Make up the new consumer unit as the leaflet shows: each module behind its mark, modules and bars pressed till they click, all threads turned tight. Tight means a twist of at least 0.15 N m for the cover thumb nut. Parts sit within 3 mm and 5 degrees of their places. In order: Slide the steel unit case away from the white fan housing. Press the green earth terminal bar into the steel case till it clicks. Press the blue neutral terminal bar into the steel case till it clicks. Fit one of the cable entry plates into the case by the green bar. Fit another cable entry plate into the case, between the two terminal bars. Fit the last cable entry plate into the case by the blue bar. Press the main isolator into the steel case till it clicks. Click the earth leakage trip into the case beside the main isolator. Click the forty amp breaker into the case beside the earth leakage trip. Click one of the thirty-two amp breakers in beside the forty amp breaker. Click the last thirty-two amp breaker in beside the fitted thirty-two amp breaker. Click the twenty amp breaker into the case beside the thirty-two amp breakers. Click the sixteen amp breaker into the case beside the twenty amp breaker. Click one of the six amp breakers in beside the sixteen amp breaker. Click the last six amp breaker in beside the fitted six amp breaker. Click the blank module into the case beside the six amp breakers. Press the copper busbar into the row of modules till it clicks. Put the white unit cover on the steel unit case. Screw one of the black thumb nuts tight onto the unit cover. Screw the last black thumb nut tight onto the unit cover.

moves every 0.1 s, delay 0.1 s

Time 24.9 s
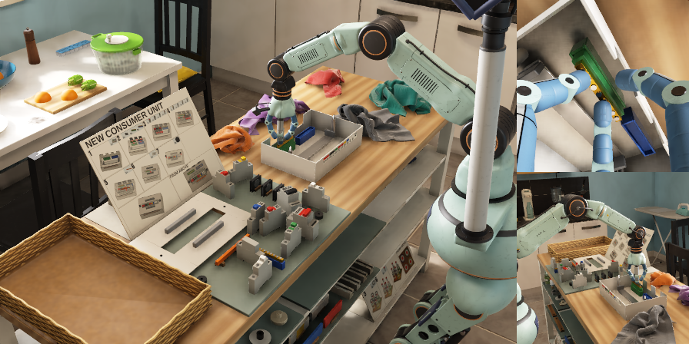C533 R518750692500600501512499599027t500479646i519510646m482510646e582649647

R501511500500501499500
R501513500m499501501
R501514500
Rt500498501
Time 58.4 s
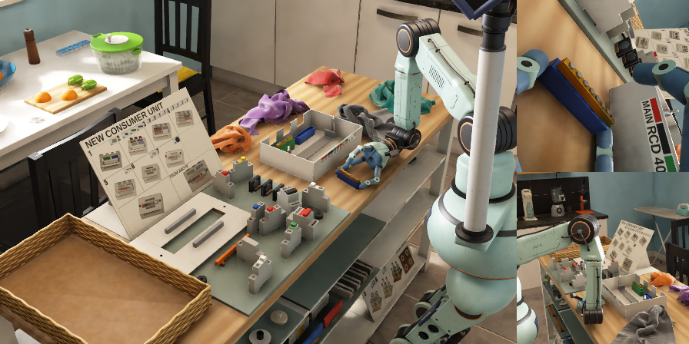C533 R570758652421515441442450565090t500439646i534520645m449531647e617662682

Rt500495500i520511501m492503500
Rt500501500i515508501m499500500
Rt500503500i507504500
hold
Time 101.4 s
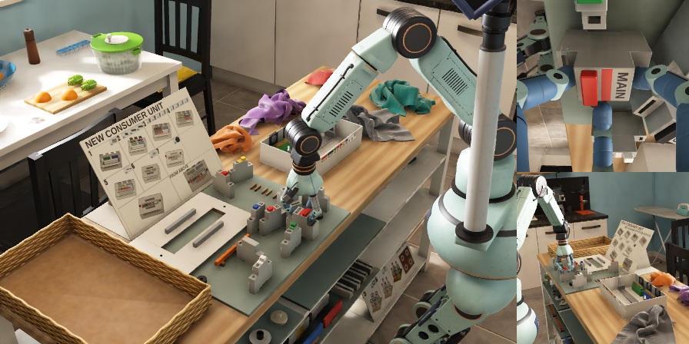C533 R531748588507599512452493587039t500469646i526518646m483510643e587626595

R500477501
R500466502
R500459509500501500500
R500458518i492488496
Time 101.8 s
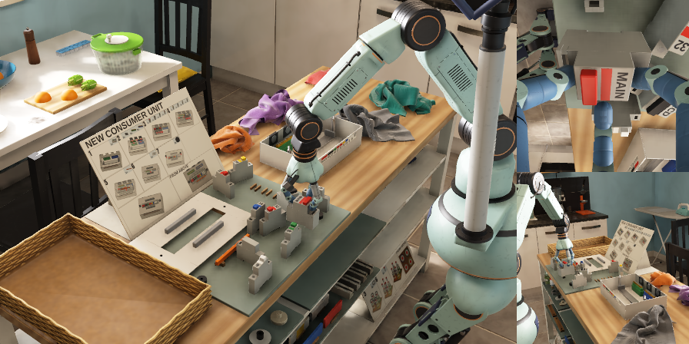C533 R531734590507599512452493588039t500468646i526518646m483510643e594620597

R500463531500501499500
R500471544500502499500
R500484553
R501493558501502500500
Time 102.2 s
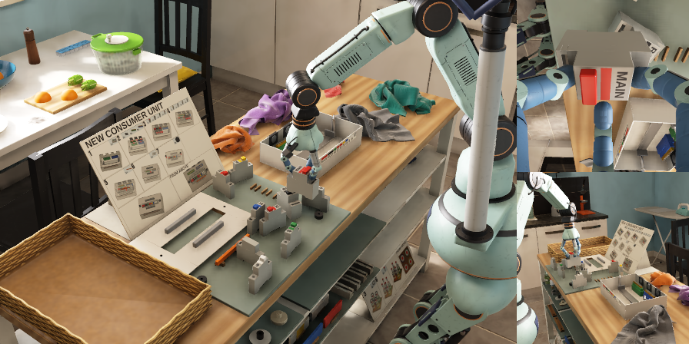C533 R531722608508599511454493588039t500468646i526517646m483510643e601615605

R501498559501502500500
R500499561501502500500i493488496
R500500560501502500500
R501500561501502500500
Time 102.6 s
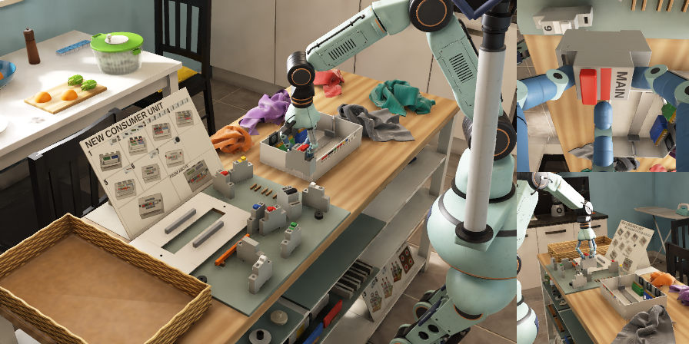C533 R532721634508599511457493590039t500468647i527517646m483510643e601616614

R501500560500502500500
R501500560500502500500
R500500560501502501500
R500501558501502501500
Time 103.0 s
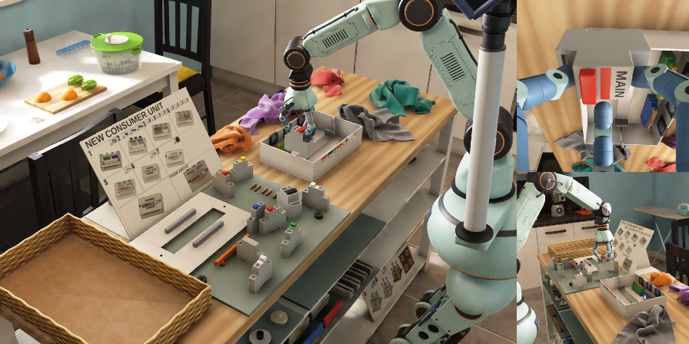C533 R532721661508599511460494591039t500468647i527517646m483510643e599620624

R501503552501502500500
R501506543
R500508527501501500500
R500508512
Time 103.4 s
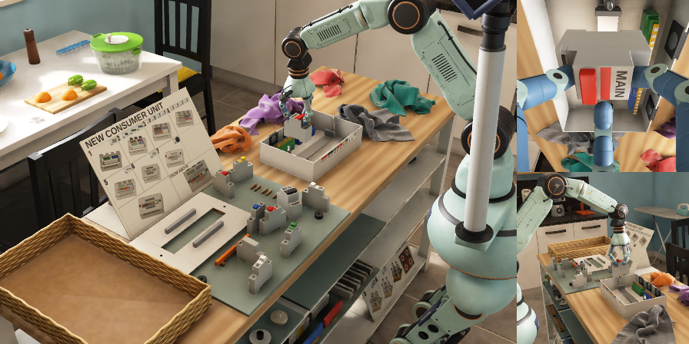C533 R533724680509599511462494592039t500468647i527517646m483510643e596626633

R500504504
R500501500
Ri493488497
hold
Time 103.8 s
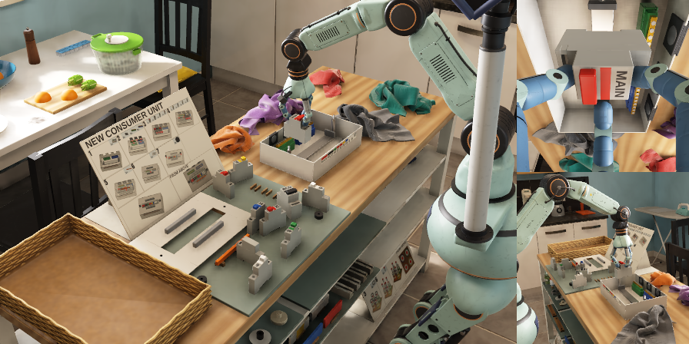C533 R533725681509599511462493592039t500468647i527517646m483510643e595626634

hold
R500502500
R500506500499500500500
R500514500
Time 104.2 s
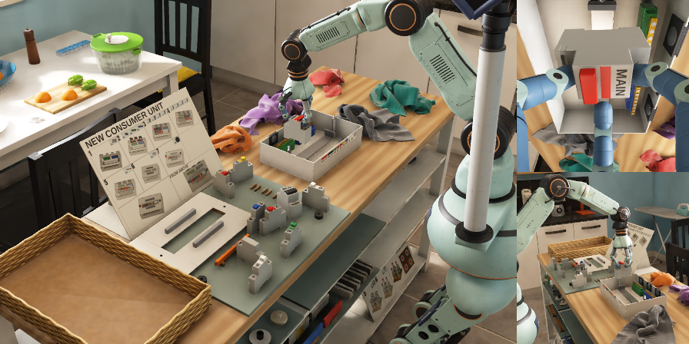C533 R533727681509599511462493592040t500468647i528516647m483510643e595627634

R500520500499500500500
R500524499
R499523499
R499521499
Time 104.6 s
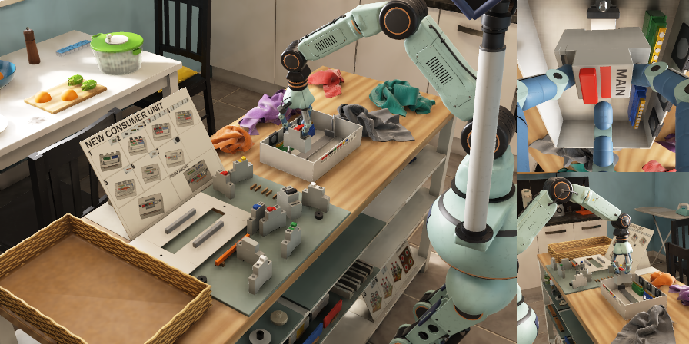C533 R533737681509599510462494592040t500468647i528516647m483510643e591631636

R500519499
R500517499
R500516499
R500512500
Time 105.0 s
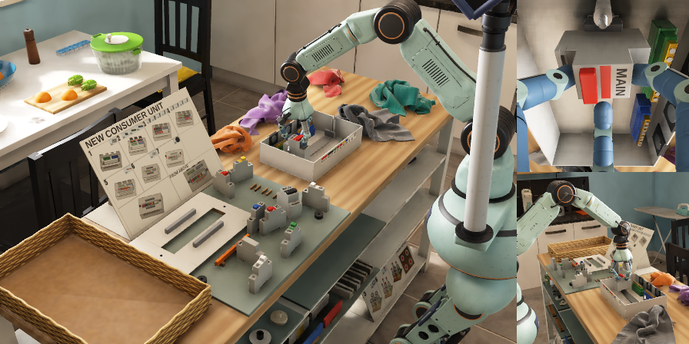C533 R532744680509599510462494592040t500468647i528516647m483510643e589633637

R501509500
R501508499
R501509499
R501511500
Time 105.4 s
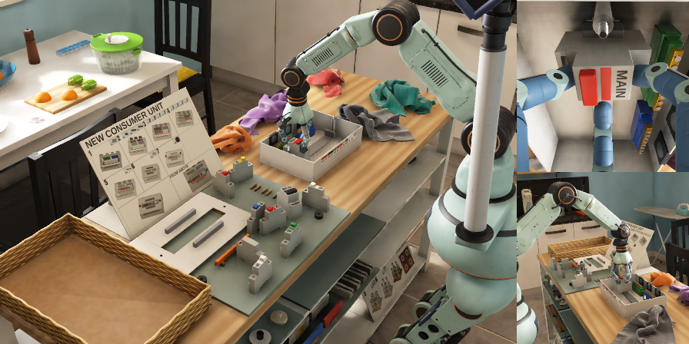C533 R532747680508599510462494592039t500469646i527517646m483510643e588635638

R501511500
R500509500
R501509500i489492496
hold
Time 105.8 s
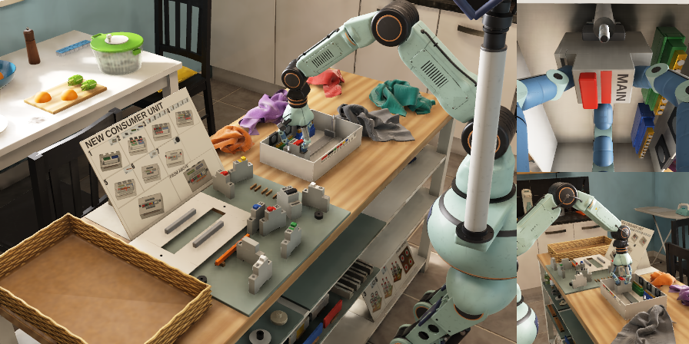C533 R533748680507599510462494592039t500469646i527518646m483510643e588635638

R500509500
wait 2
R500503501t500504499i495495499
R500496501t500499500i500500501
R500481500501500499500t500498500i502501500m498501500
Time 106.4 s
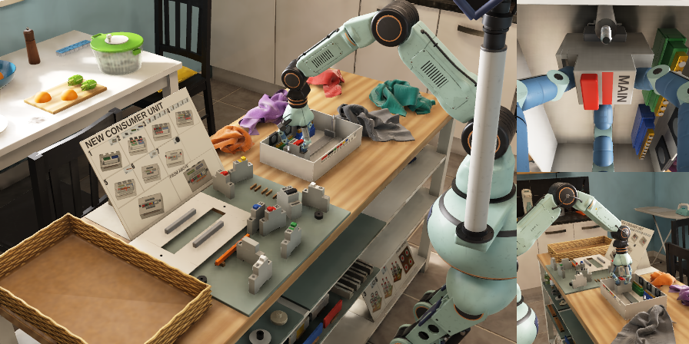C533 R533748680508599509462495592039t500469646i527519646m483510643e588635638

R500467497501498499500t500497500i503502500m496502501
R499460485500490497500t500495500i505502500m489506502
R496463472499481494500t500496500i503500500m488507502
R493476456498471490500i502499500m490506502
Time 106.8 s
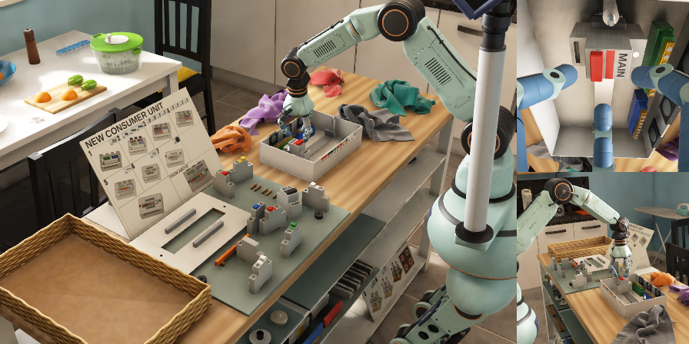C533 R532734676510599511452495587051t500464646i531521646m476514644e592628632

R492490445497463487500t500499501m494504502
R491498441496460486500i501499501m496502502
R491500439495459485500m498501501
R492501439493459484500
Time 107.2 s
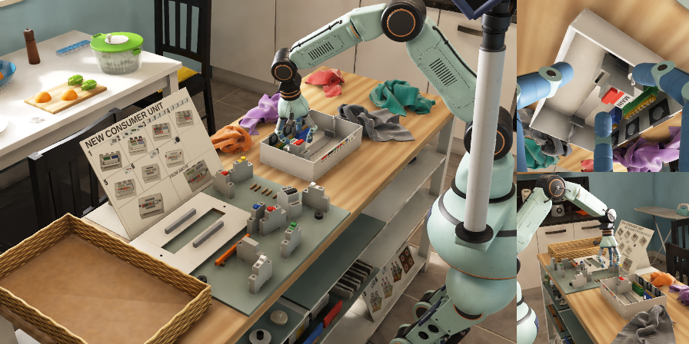C533 R529729652522596515413512548059t500462647i532519646m468519647e587628620

R492501440491461484500m499500500
R491503440490462484500
R492506443490463484500
R493513452490469486500
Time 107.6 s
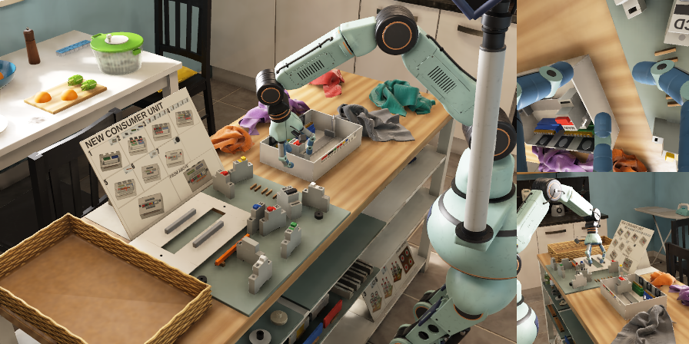C533 R525730625534592520408537488059t500462647i533519647m467519647e580633608

R495519462492476489500
R497519479495487494500
R499515493
R500508500499500500500
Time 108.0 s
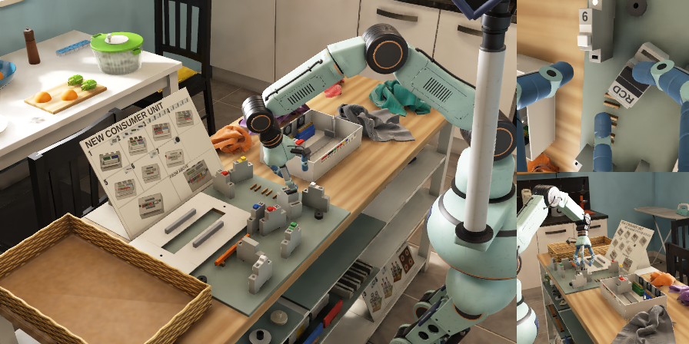C533 R523737612540589523422546458059t500462647i533519647m467519647e574640602

hold
R500500500
hold
R500501500
R500503500
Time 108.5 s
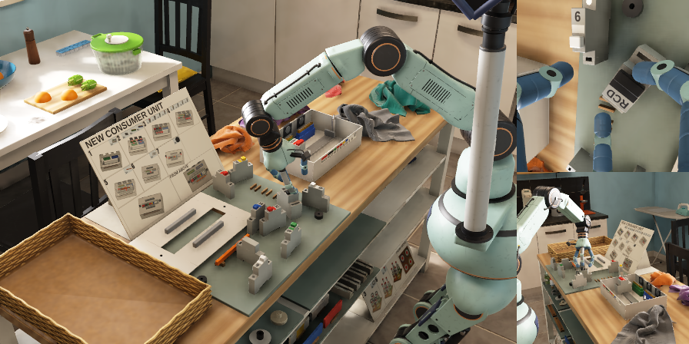C533 R523739612540589522422546458059t500462647i533519647m467519647e574640602

R500507500
R500514500
R500518500500499501500t500505500i495497500m505497500
R500517500
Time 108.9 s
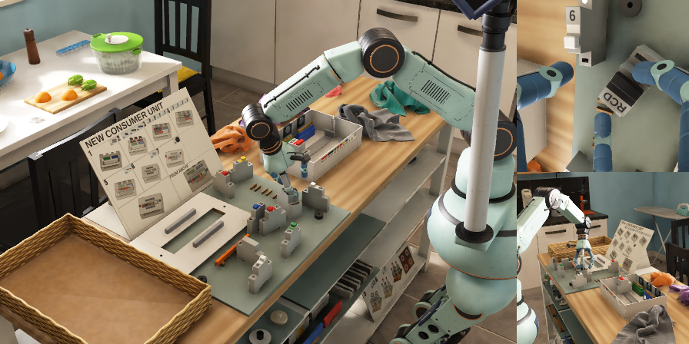C533 R523743612540589522422546458059t500463647i532519647m467519647e572642602

R501511499t500505500i495497500m505497500
R500506500t500505500i500500499m505497500
R500502500t500505500m501500500
Rt500505500
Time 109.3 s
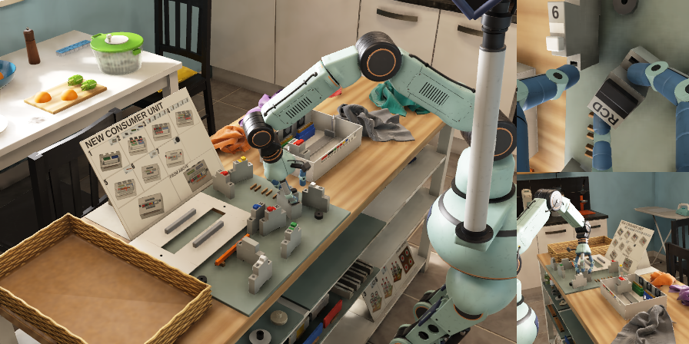C533 R523747612539589522422545457048t500470647i530516647m471515647e571644602

Rt500505500i500501500
Rt500505500
Rt500505500
Rt500505500
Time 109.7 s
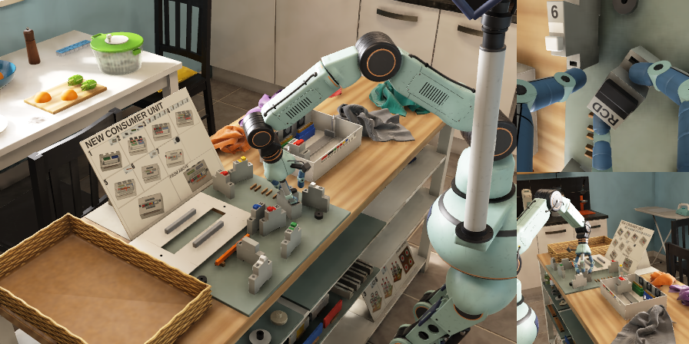C533 R523747612539589522422545457045t500476647i530517646m471516647e571643602

Rt500505500
Rt500505500
Rt500505500
Rt500505500
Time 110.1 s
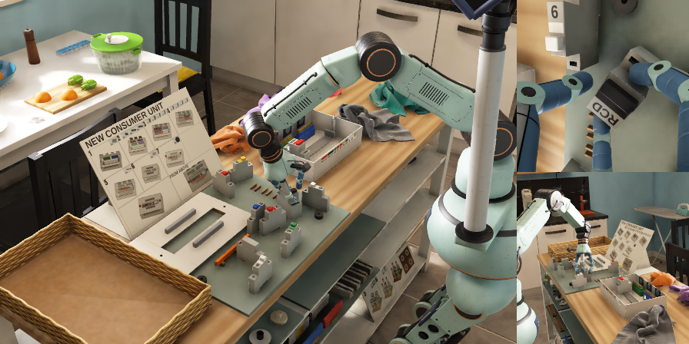C533 R523747612539589522422545457041t500482647i530517646m471516647e571643602

Rt500505500
Rt500505500
Rt500505499
Rt500502499m502500499
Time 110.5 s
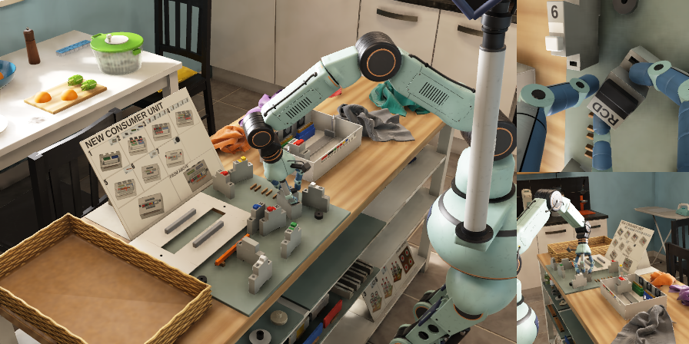C533 R523747612539589522422545457037t500488647i530517646m471516647e571643602

Rt500503498i495498499m507497498
Rt500504497i493496498m509496497
Rt500505497i492496498m509495497
Rt500505498m509495497
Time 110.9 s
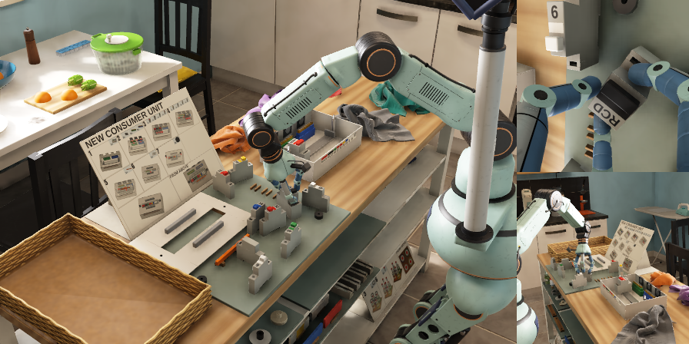C533 R523747612539589522422545457034t500490646i529517646m472515646e571643602

hold
hold
Rt500504498
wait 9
R500495500
R500489500
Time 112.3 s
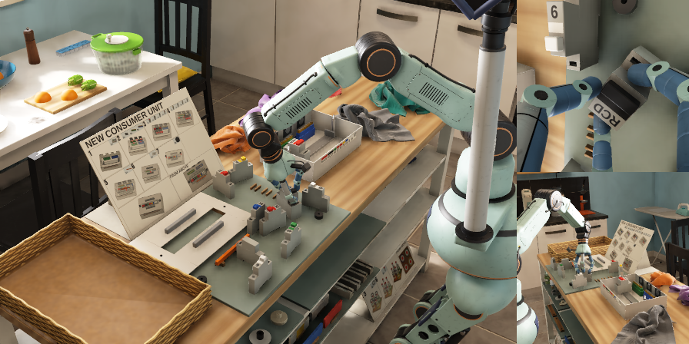C533 R523747612539589522422545457033t500491645i529517646m472515646e571643602

R500479501t500503499i491497498
R500469502
R502463509500499500500t500504498i490496497m510494497
R503460517499498500500t500505498i490495497m512494497
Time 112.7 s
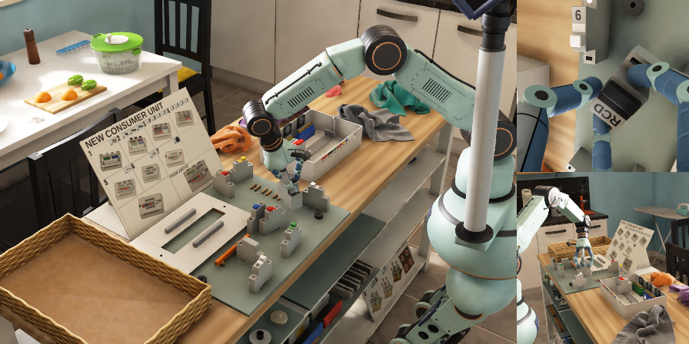C533 R524734614539589523422545457033t500491646i529517646m472515646e576637603

R506466530499496501500t500506497i488494496m513494496
R508475543499493501500
R510486552498492501500
R510495554498492502500t500505498
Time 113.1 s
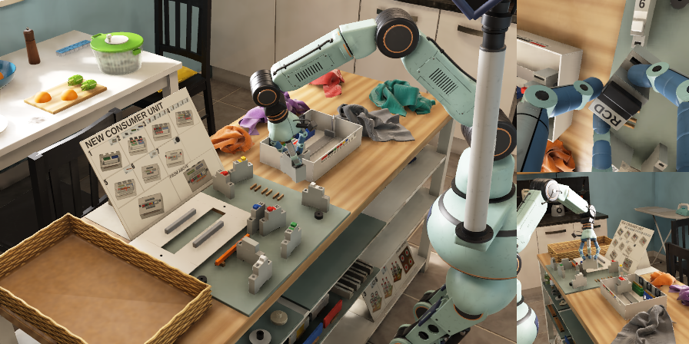C533 R526724628536590523425543450032t500492645i529517646m472514647e582631608

R510499556499491502500
R511500557499491501500
R511499557499491502500
R511499557499491502500
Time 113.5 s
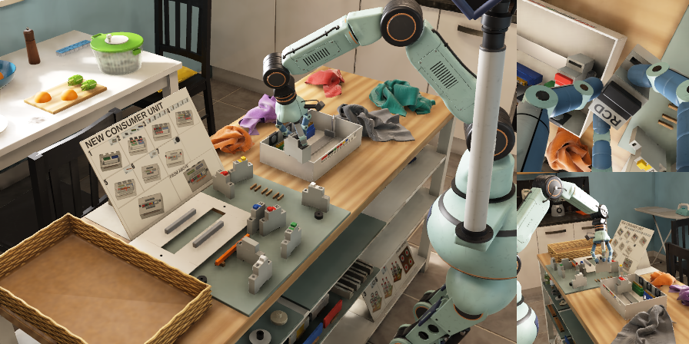C533 R531723653530592525431539439032t500491646i529517646m472514647e587627618

R511499556499491502500
R510500554500491502500
R509500548500492501500
R507501540500493501500
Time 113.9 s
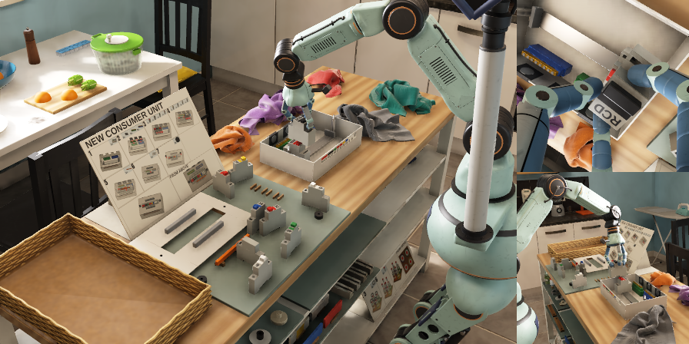C533 R537723680524593527440536429032t500491646i529517646m472514647e592627629

R504502526t500504498m514495496
R503503514501498501500
hold
R500500501500499500500
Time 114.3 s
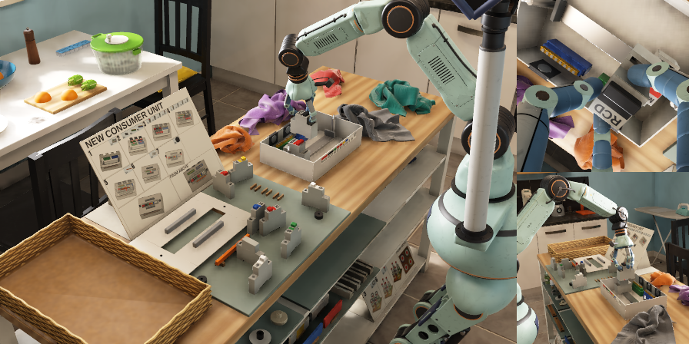C533 R538725687521593528442536427032t500491646i529517646m473515647e593627632

hold
hold
R500503500
R500507500501499501500
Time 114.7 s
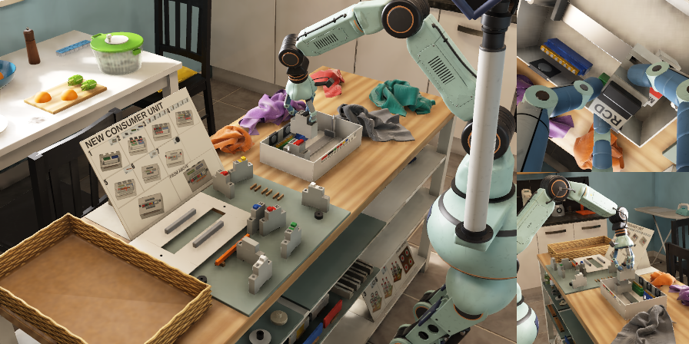C533 R538725688521593528443535426032t500491646i529517646m473515647e593628633

R500514500
R500520500
R500525500
R500524499
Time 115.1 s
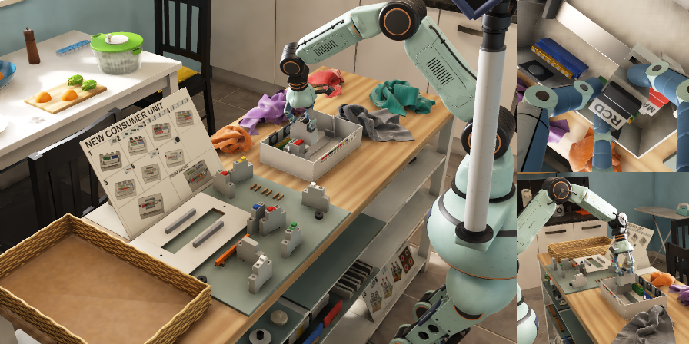C533 R538734688521593529443536426032t500491646i529517646m473515647e590630634

R499522499
R499519499
R500517499
R500515499
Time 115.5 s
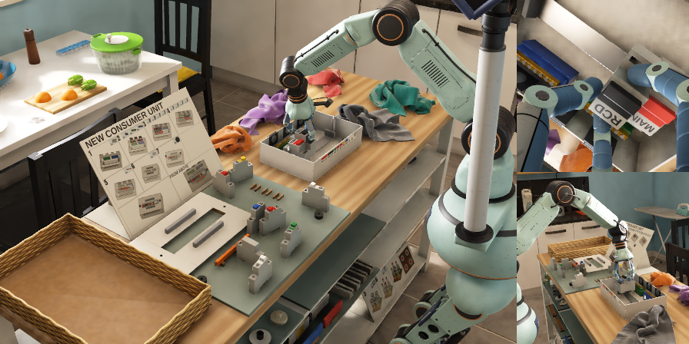C533 R538743687521593529443536426032t500491646i529516646m473515647e587634635

R501512500
R501509500t500503498i487496495m513495495
R501508499
R500510499
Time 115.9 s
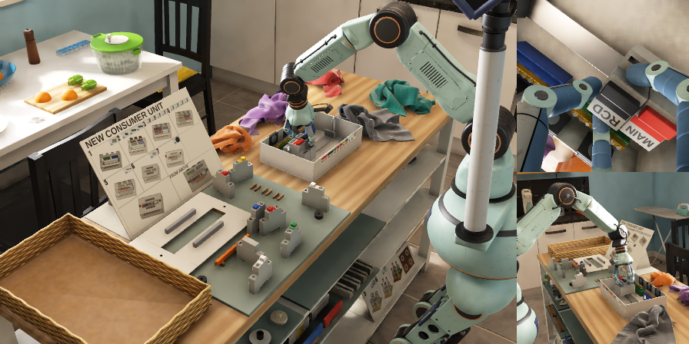C533 R538746687520593529443536426032t500490646i528514645m473513646e586636636

R501511500
R501511500
R501509500i489500498m513499497
R501509501t500508496i491498499m512498497
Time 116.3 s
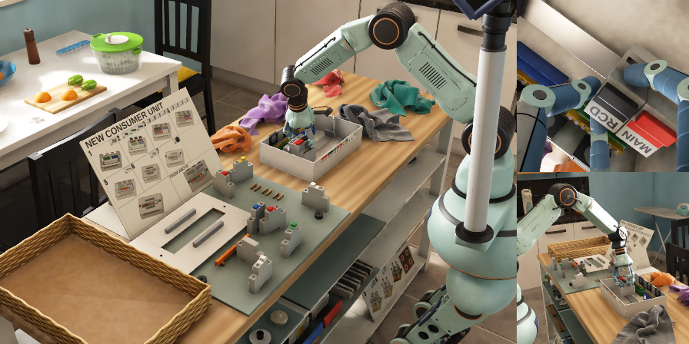C533 R538748687520594529443535426031t500489646i528512643m472511645e585636636

R501509501
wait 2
R502504501t500504498i495499500m506499499
R502497501t500499500i499500500m500500501
R501482501t500498500i502501500m499501500
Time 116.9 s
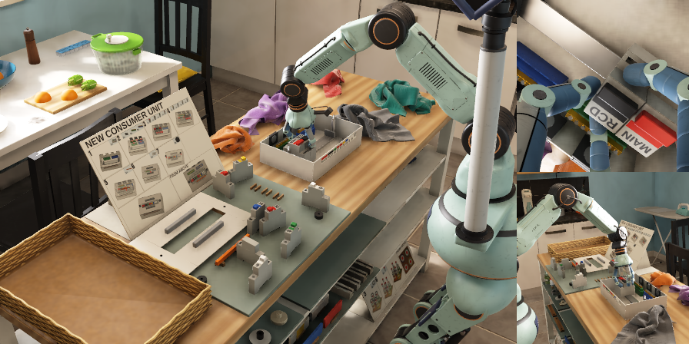C533 R538748687520594529443535426033t500489646i529513644m471511645e586636636

R500469497t500495500i503501500m497501500
R497470480500501502500t500484501i509506501m492506500
R494480461499503504500t500476501i511509502m491509501
R491490447498505505500i506507502m496507501
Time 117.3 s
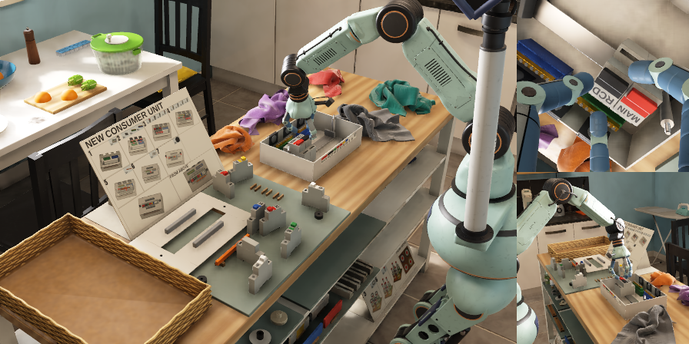C533 R536736678518594528440533427055t500473647i536518645m465517646e590629630

R490497441497506506500t500489500i500503502m502502501
R490499438497506507500i495499501
R490500439497506506500i494497500m503499500
R490500438496506506500i496498500
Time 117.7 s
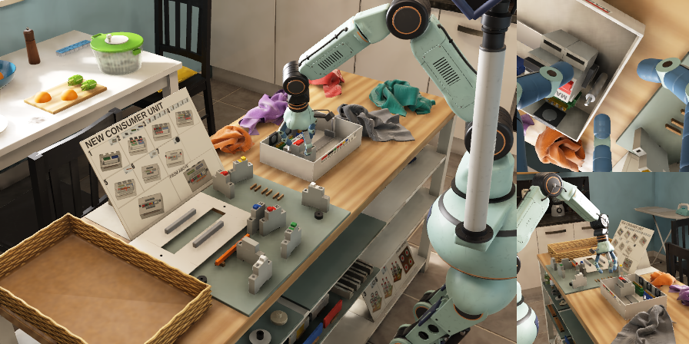C533 R531735652511596524431525432062t500462647i535520647m466519647e592623619

R490501438496506506500m501500500
R490500437496506506500
R490500438496506506500
R489500438495506506500
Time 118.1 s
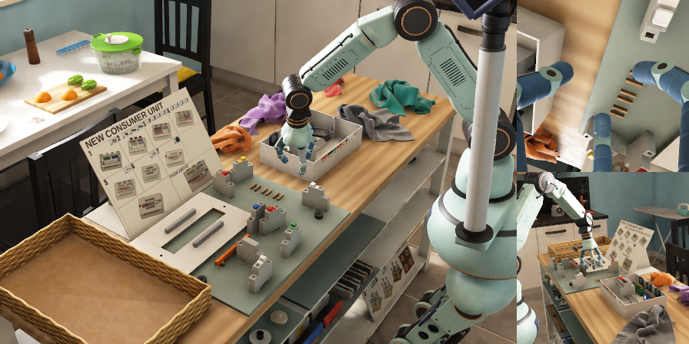C533 R527735624503598519423515438060t500462647i533519647m467519647e593621609

R490501439495505506500
R490501437496505506500
R490501438496506506500
R490501439495506506500
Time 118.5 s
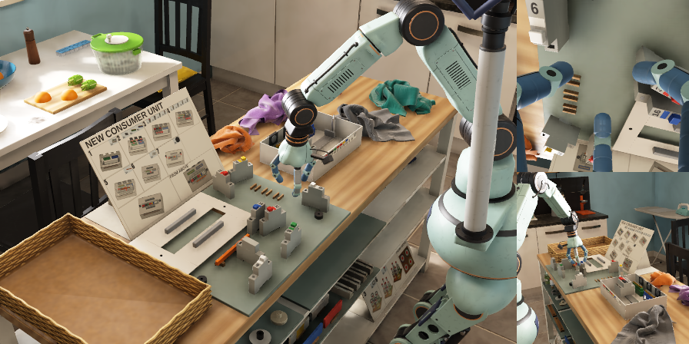C533 R522736597496599514417505444060t500462647i533519647m467519647e592621599

R490500439495506506500
R490502443495505505500
R492506452496504504500
R495509471497503503500
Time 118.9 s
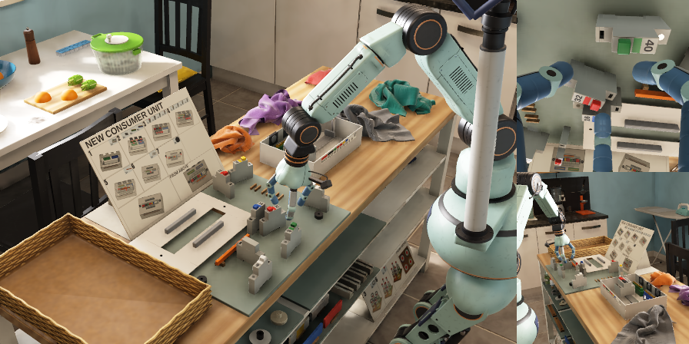C533 R517737572489599509413495451060t500462647i533519647m467519647e590624590

R498511490
R499507499
hold
hold
